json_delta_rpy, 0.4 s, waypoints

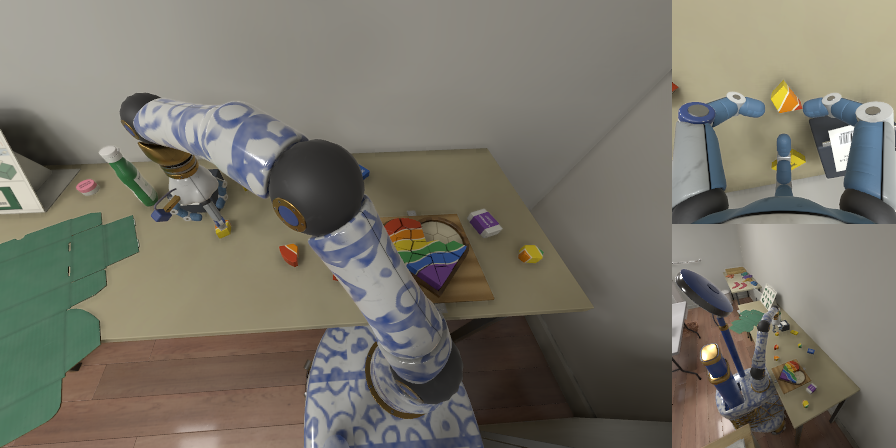R 392 416 68, 1 1 -100, 77 64 1, 46, tips 0 -31 133, 27 15 133, -27 15 132. Base. Camera 13 147 535, 59 -4 -81, -6 -100 0

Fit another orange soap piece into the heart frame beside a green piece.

{"arm": {"position": {"x": 4.9, "y": -3.3, "z": -40.9}, "rotation": {"roll": -0.1, "pitch": -0.5, "yaw": 0.0}, "thumb": {"thumb_x": 0.0, "thumb_y": -0.1, "thumb_z": 0.0}, "index": {"index_x": -0.8, "index_y": -0.4, "index_z": -0.1}, "middle": {"middle_x": -0.1, "middle_y": 0.1, "middle_z": -0.1}}, "base": {"forward": 0.0, "left": 0.1, "turn_left": 0.0}}
